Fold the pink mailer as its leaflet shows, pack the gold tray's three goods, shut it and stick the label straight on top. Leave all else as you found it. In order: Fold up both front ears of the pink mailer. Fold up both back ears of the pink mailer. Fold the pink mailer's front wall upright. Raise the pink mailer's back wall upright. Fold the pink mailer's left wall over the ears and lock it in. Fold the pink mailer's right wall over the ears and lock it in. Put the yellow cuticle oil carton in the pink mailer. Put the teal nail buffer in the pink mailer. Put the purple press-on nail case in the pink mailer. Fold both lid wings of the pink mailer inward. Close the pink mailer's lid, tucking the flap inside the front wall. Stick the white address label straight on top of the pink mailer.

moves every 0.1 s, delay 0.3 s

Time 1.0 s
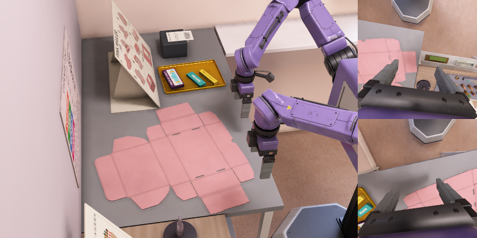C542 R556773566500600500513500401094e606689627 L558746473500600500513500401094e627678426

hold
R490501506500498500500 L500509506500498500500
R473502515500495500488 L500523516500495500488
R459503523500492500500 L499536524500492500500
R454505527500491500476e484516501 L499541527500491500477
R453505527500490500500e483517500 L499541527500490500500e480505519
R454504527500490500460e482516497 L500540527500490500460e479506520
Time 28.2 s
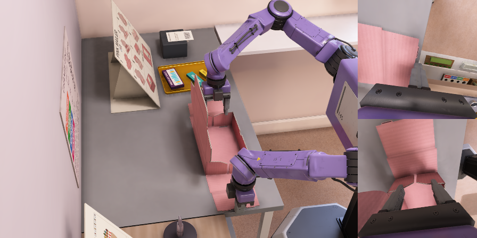C542 R532776561501599490599501516070e589711626 L547793466500600499516499401000e607695426

L496477516
L496480518501500500500
L496486515
L497494509
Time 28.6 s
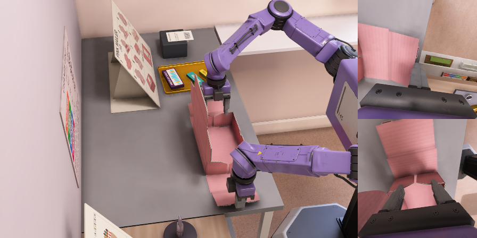C542 R532776561501599490599501516070e589712626 L546785468500600499516499401000e608692427

L499509494
L501522482502500500500
L501533482508500501500
L499534491514500502500e503527466
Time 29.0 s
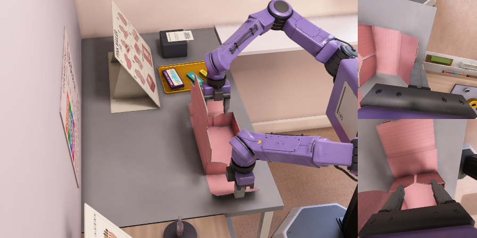C542 R532776561501599490599501516070e589712626 L546780471500600499516499401000e609691429

L499525497513500502500e503523473
hold
hold
L498501501
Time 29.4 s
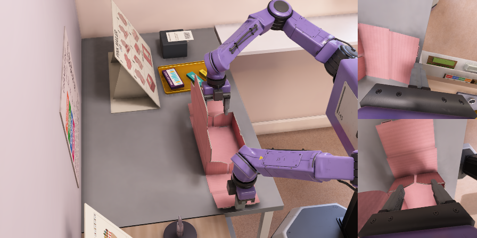C542 R532776561501599489599501516070e589712626 L546791466498599510516510402000e610699419

hold
hold
hold
L498502503
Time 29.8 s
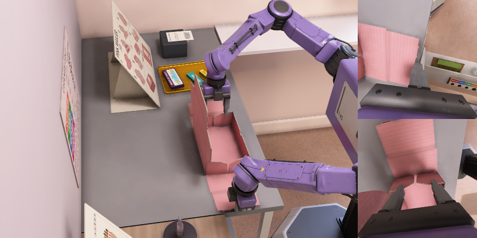C542 R532776561501599489599501516070e589712626 L547793466497599514516514402000e610699418

L498501505
L498492508501500500500
L497479511502500500500
L496464519503500500500
L494456526503500500500e504486508
L493455534505500500500e502488509
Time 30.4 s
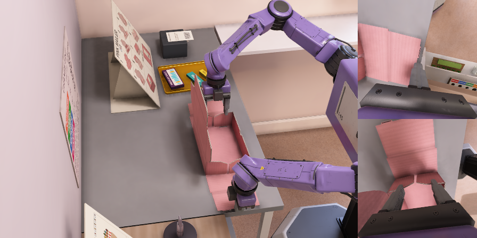C542 R532776561501599489599501516070e589712626 L546791468497599514516515402000e610698419

L493460538508500501500
L493469537513500501500
L493478534516500502511
L493489531517500502500
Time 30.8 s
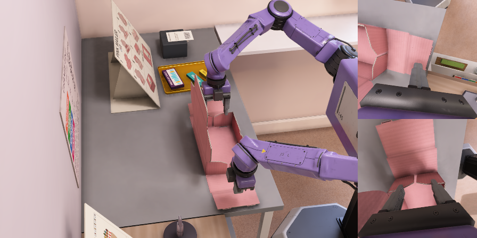C542 R532776561501599489599501516070e589712626 L545775478496598520516520403000e611693422

L493499531517500502529
L493509533517500502500
L493518536516500502530e487524496
L493524538513500502500e483524503
